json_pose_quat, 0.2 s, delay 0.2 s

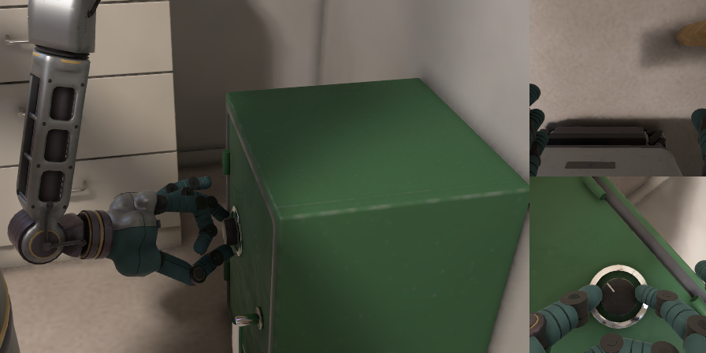R 54 -703 309, -43 -84 -34, 55 -54 64, 45, tips 0 -37 232, 37 117 235, 0 37 237, -37 -34 156. L 546 -76 376, 0 0 -100, 0 -100 0, 202, tips 0 120 232, 37 -117 234, 0 -117 234, -37 -117 234. Camera -555 145 1100, 43 -73 -53, -85 -53 3
{"right": {"position": [0.054, -0.703, 0.309], "rotation": [0.458, 0.805, 0.140, -0.350], "gripper": 0.045, "thumb": [0.000, -0.037, 0.232], "index": [0.037, 0.117, 0.235], "middle": [0.000, 0.037, 0.237], "ring": [-0.037, -0.034, 0.156]}, "left": {"position": [0.546, -0.076, 0.376], "rotation": [0.001, -1.000, 0.000, 0.001], "gripper": 0.202, "thumb": [0.000, 0.120, 0.232], "index": [0.037, -0.117, 0.234], "middle": [0.000, -0.117, 0.234], "ring": [-0.037, -0.117, 0.234]}}

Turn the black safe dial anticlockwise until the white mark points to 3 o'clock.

{"right": {"position": [0.055, -0.706, 0.310], "rotation": [0.376, 0.807, 0.206, -0.406], "gripper": 0.030, "thumb": [0.000, -0.024, 0.227], "index": [0.037, 0.116, 0.235], "middle": [0.000, 0.025, 0.235], "ring": [-0.037, -0.035, 0.156]}, "left": {"position": [0.547, -0.077, 0.376], "rotation": [0.001, -1.000, 0.000, 0.000]}}
